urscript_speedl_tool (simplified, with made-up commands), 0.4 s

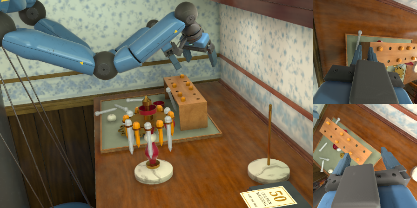R 137 352 1329, 24 84 49, 82 9 -56, 94. L 65 485 1735, 46 85 -27, 0 -30 -95, 21. Base. Camera 637, -3 36 93, 100 8 0

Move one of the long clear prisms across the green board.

right: speedl(in_tool([0.000, 0.000, 0.000, 0.00, 0.00, 0.00]), a=5)
right: rq_move(0)
left: speedl(in_tool([-0.045, -0.036, 0.107, 0.01, 0.35, 0.16]), a=5)
left: rq_move(198)
set_base([0.000, 0.000, 0.000])
